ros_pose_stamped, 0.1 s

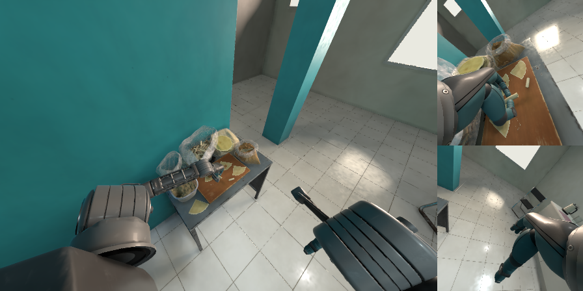R 454 70 485, 0 0 -100, 100 0 0, 96, tips 15 -12 123, 21 106 124, 4 106 125, -13 107 122. L 362 551 94, 1 0 -100, -81 -58 0, 1, tips 18 -35 106, 18 -57 108, 7 -44 70, -10 -41 62. Base. Camera 188 77 869, 24 67 -70, 94 -34 0
right_pose: {position: {x: 0.4541, y: 0.0703, z: 0.4850}, orientation: {x: -0.707, y: -0.707, z: 0.000, w: 0.000}}
right_gripper: {position: 0.0960}
right_thumb: {thumb_x: 0.0149, thumb_y: -0.0120, thumb_z: 0.1231}
right_index: {index_x: 0.0211, index_y: 0.1056, index_z: 0.1242}
right_middle: {middle_x: 0.0039, middle_y: 0.1063, middle_z: 0.1253}
right_ring: {ring_x: -0.0126, ring_y: 0.1067, ring_z: 0.1216}
left_pose: {position: {x: 0.3625, y: 0.5511, z: 0.0936}, orientation: {x: 0.889, y: -0.458, z: 0.005, w: 0.000}}
left_gripper: {position: 0.0006}
left_thumb: {thumb_x: 0.0179, thumb_y: -0.0346, thumb_z: 0.1058}
left_index: {index_x: 0.0185, index_y: -0.0565, index_z: 0.1079}
left_middle: {middle_x: 0.0066, middle_y: -0.0439, middle_z: 0.0695}
left_ring: {ring_x: -0.0101, ring_y: -0.0414, ring_z: 0.0615}
base: {forward: 0.0000, left: 0.0000, turn_left: 0.000}

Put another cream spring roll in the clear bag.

right_pose: {position: {x: 0.4542, y: 0.0703, z: 0.4851}, orientation: {x: -0.707, y: -0.707, z: 0.000, w: 0.000}}
left_pose: {position: {x: 0.3601, y: 0.5769, z: 0.1440}, orientation: {x: 0.899, y: -0.438, z: 0.005, w: 0.000}}
left_gripper: {position: 0.0000}
left_thumb: {thumb_x: 0.0181, thumb_y: -0.0360, thumb_z: 0.1051}
left_index: {index_x: 0.0184, index_y: -0.0550, index_z: 0.1072}
left_middle: {middle_x: 0.0065, middle_y: -0.0438, middle_z: 0.0701}
left_ring: {ring_x: -0.0100, ring_y: -0.0414, ring_z: 0.0615}
base: {forward: 0.0000, left: -0.0001, turn_left: 0.000}
